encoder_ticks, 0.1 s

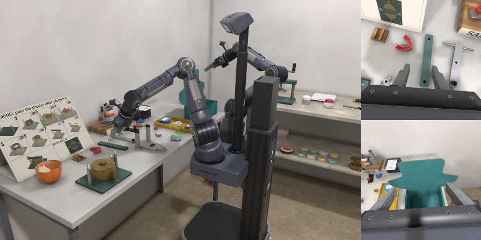R joints 32 -53 10 114 17 61 148, 274 -281 334, 82 0 -57, 0 -100 0, 110. L joints -46 46 -103 108 68 53 110, 470 395 94, 51 9 -86, 16 -99 0, 48. Torso joints 409. Base. Camera -522 1384 677, 49 -80 -35, -85 -52 -1
2412,1449,2166,3351,2242,2737,3730,110,1519,2574,873,3280,2817,2656,3295,48,409,0,0,2048

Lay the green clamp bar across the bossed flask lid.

2412,1449,2166,3350,2242,2737,3730,110,1548,2594,941,3268,2843,2634,3291,48,409,0,0,2048
